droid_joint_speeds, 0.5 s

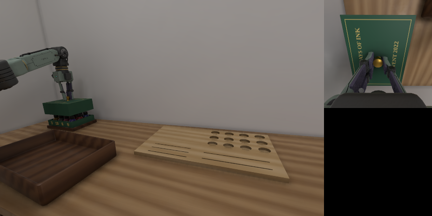R joints -21 106 83 27 -92 -107 103, 906 78 177, 0 0 -100, -94 35 0, 22. Torso joints 612. Base. Camera 8 -529 293, 97 6 -23, 4 -100 -6

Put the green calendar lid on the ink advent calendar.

[-0.07, -0.04, -0.02, 0.14, 0.00, 0.03, -0.07, 0.90, 0.000, 0.000, 0.000, 0.000]
